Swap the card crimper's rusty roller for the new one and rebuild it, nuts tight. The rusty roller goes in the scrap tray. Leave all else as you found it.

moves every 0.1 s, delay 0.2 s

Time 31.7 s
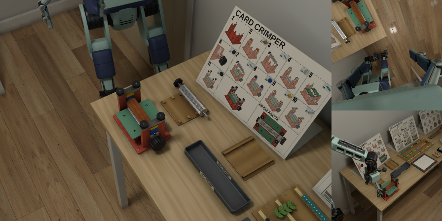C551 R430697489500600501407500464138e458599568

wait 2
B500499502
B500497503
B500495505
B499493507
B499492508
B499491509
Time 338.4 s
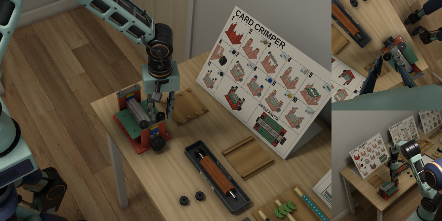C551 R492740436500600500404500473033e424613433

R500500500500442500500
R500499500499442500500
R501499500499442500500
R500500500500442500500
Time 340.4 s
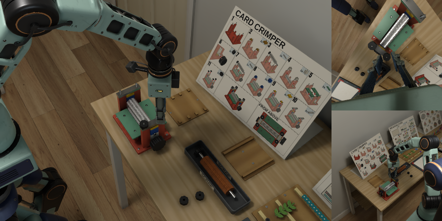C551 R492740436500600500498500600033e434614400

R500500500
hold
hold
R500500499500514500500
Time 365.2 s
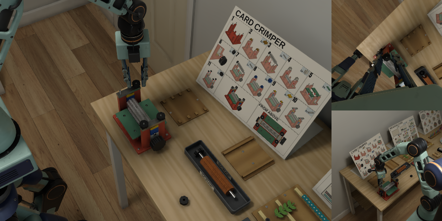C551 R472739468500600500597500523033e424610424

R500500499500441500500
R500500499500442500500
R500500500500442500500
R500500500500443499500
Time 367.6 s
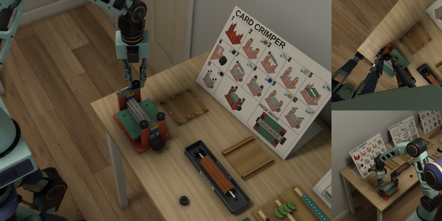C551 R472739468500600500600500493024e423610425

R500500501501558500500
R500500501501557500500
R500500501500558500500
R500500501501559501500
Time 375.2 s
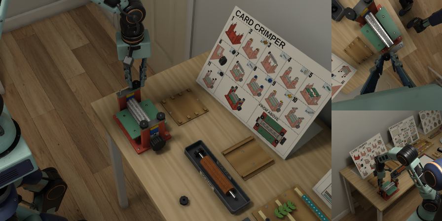C551 R472740468499600501400499495024e411611442

R500500499499502500500
hold
hold
R500500499500499500510
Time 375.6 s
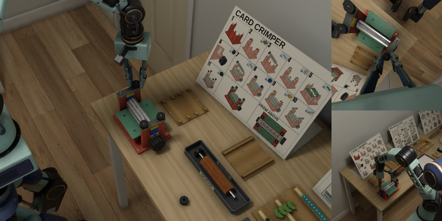C551 R472740468500600500401500516024e410612444

R499500499500499500509
hold
R500500501
R500500501500496500500
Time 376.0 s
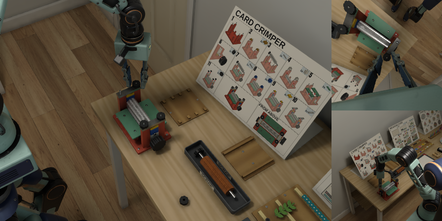C551 R472740468500600500401500515033e410612444

R500500500499475500500
R500500500499453499500
R501500500500444499500
R500500500500441500500
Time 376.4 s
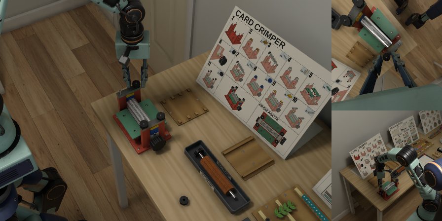C551 R472740468500600499401500489033e411612443

R500500500500442500500
R500500500500442500500
R500500499500442500500
R500500500500441499500
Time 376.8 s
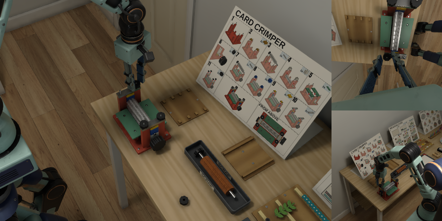C551 R472740468500600500447500415033e414610438

R500500500500441499500
R500500500499442500500
R501500500499441500500
R500500500500442500500
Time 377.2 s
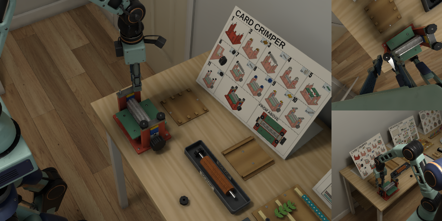C551 R472740468500600500533500406033e418610432

R500500500500442500500
R500500500500442499500
R500500500500442499500
R500500500499442500500
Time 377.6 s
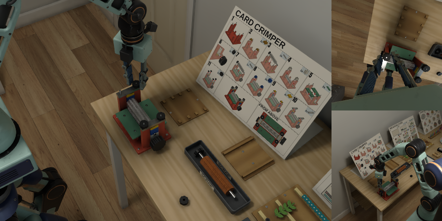C551 R472740468500600500594500467033e422610427

R500500500499443500500
R500500500500441500500
R500500499500441500500
R500500500500442499500
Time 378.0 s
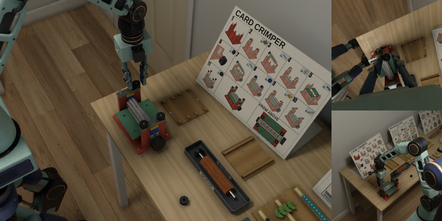C551 R472740468500600500585500553033e426610422

R500500500500442499500
R500500500499442500500
R500501500499441500500
R500501500500446500467
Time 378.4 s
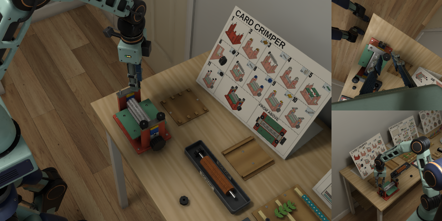C551 R472740468500600500511500599033e430612416

R500500500500467500500
R500500500500489500500
hold
hold
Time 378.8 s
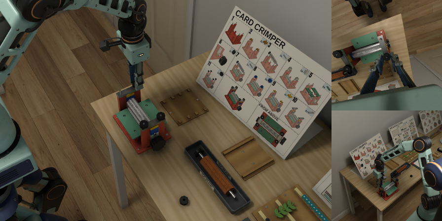C551 R472740468500600500450500587025e434614411

hold
R500500499500505500500
R500500500500526500500
R500500500500547500500
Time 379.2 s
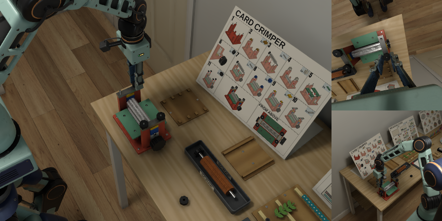C551 R472740468500600500450500587024e434614411

R500500500501557500500
R500500500501558500500
R500500500501560500500
R500500500501560500500
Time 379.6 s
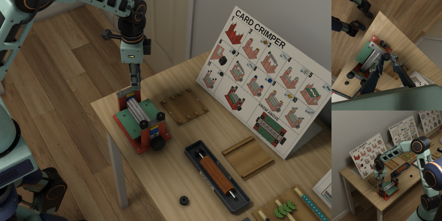C551 R472740468500600500518500598024e431612415

R500500500501559500500
R500500500501558500500
R500500500501558500500
R500500501500558500500
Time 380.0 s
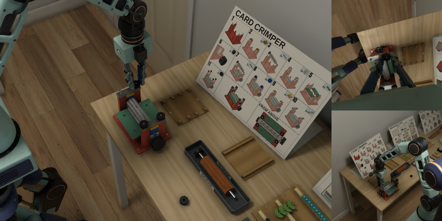C551 R472740468500600500589500546024e426611421

R500500501500559500500
R500500501500559500500
R500500501501557500500
R500500501501559500500
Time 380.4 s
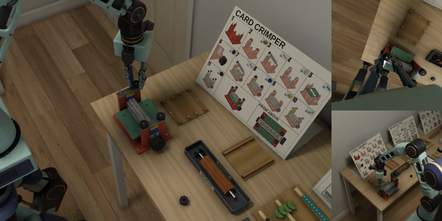C551 R472740468500600500592500460024e422610427

R501500501501558500500
R501500500501557501500
R501500500501559501500
R501500500501559500500
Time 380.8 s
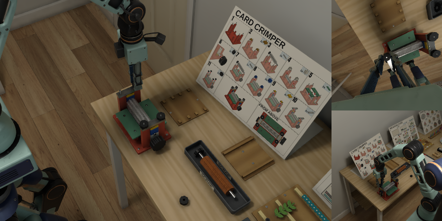C551 R472740468500600499526499404024e418610432

R500500500501559500500
R500500500501559500500
R500500500501558500500
R500500500500559500500
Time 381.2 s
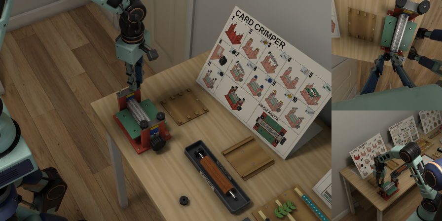C551 R472740468499600499441499419024e415610437

R500500500500558500500
R500500500500555500500
R500500500500534500500
R500500500500512500500
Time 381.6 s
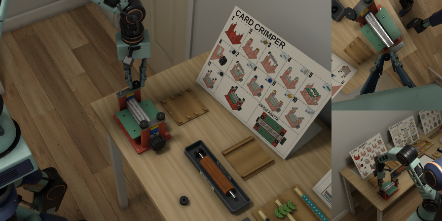C551 R472740468500600500400500494024e411611443

R500500500500502500500
hold
R500500500500500500510
R500500500500500500509
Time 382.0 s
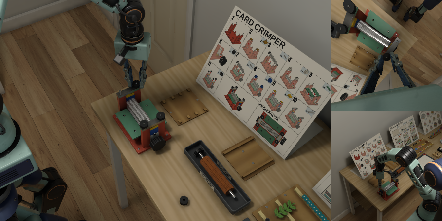C551 R472740468500600500401500515024e410612445

hold
hold
R500500500500496500500
R500500500500476500500
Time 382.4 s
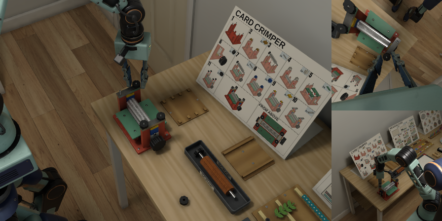C551 R472740468500600500401500515033e410612445

R500500500500456500500
R500500499500447499500
R500500500500444499500
R500500500499445500500
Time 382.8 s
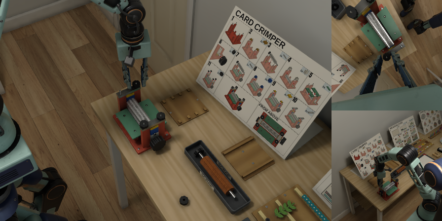C551 R472740468500600500405500470033e412611442

R501499500499445500500
R500499500500445500500
R500500500500446500500
R500501499500445500500
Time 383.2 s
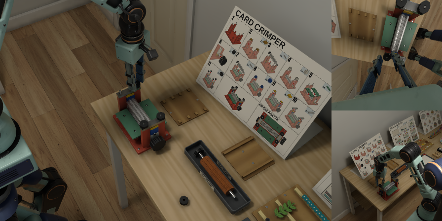C551 R472740468500600499459499409033e415610437

R500500500500445500500
R500500500500446499500
R500500500500445499500
R500500500499445500500
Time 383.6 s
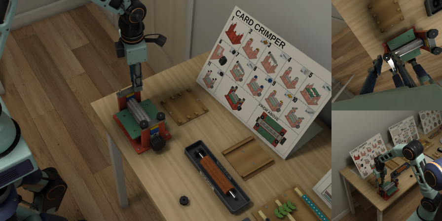C551 R472740468500600500540500408033e419610432

R500500500499446500500
R500500500500446500500
R500500499500445500500
R500500499499445500500
